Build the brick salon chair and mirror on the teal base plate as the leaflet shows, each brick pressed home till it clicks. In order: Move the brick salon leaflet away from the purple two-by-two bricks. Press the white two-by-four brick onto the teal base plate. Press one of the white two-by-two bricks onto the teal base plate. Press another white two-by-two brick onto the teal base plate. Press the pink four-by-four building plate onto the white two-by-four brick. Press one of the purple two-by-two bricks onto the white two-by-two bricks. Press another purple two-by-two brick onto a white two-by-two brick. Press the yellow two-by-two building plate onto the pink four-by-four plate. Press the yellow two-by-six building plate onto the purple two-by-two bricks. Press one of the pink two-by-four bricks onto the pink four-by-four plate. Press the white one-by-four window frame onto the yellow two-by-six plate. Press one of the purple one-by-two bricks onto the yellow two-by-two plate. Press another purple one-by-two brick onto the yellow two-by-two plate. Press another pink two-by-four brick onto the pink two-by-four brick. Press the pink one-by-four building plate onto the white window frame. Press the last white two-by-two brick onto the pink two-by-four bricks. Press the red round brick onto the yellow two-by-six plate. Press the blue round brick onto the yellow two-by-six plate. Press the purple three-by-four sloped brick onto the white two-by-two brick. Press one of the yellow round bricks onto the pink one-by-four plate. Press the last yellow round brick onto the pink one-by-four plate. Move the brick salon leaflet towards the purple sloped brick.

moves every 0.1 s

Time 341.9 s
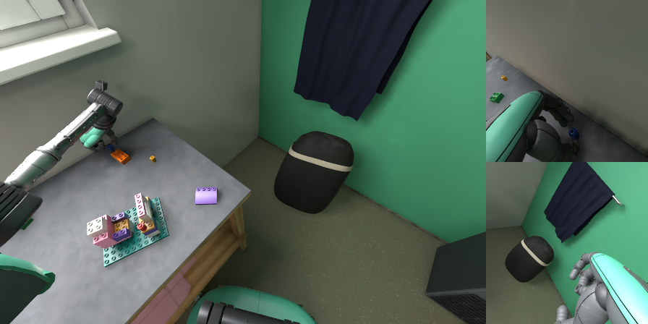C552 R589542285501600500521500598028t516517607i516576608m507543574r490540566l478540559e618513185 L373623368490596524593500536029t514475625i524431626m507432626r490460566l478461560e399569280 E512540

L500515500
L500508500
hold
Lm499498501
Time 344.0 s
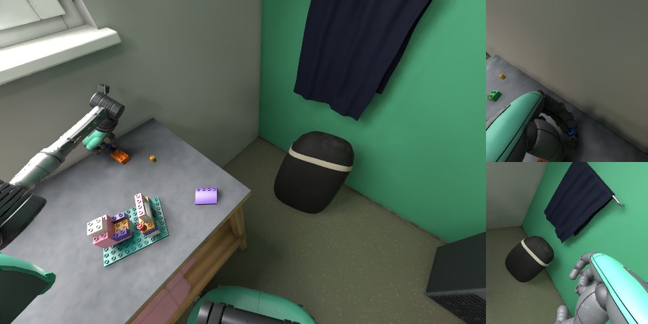C552 R589542285501600500521500598028t516517607i516576608m507543574r490540566l478540559e618513185 L373624368490596524593500536010t515468625i524444626m507444625r490460566l478461560e399570280 E512540

Lt501485496i498507498m499503498r500500497l501500497
Lt501488497
Lr500500497l501499497
Lt502489497i499508497m500504498r500500497l501499497
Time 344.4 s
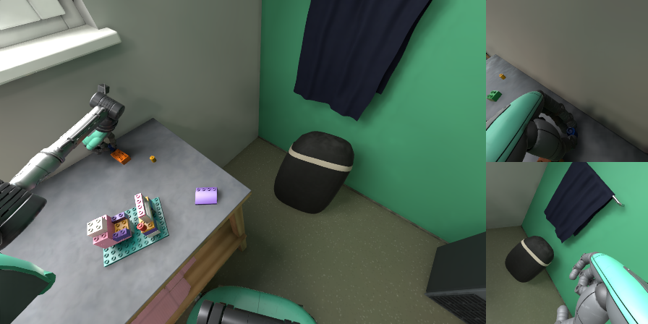C552 R589542285501600500521500598028t516517607i516576608m507543574r490540566l478540559e618513185 L373624368490596524593500536008t514466625i524444626m506444625r490460563l479461556e399570280 E512540

hold
Lr500500497l500500498
Lt502488496m500504498l500500498
L500498500r500499497l500500498
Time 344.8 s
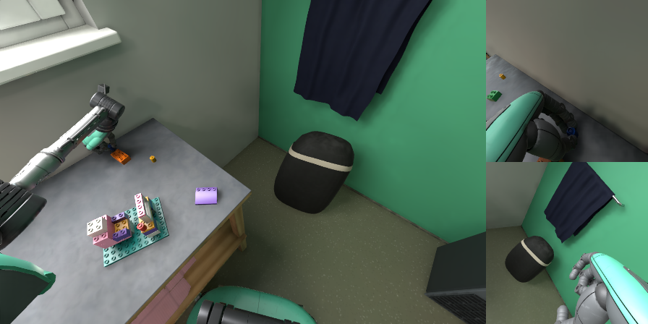C552 R589542285501600500521500598028t516517607i516576608m507543574r490540566l478540559e618513185 L373624368490596524593500536007t514466624i525444626m506444625r490460560l479460553e399570280 E512540

L502489499500502500500t503487496m500505498r500499497l500499498
L505480497500506500500i497508497e486490491
L511476494500514500500r500499498l500499499
L517476491500521500500i497509497l500499499
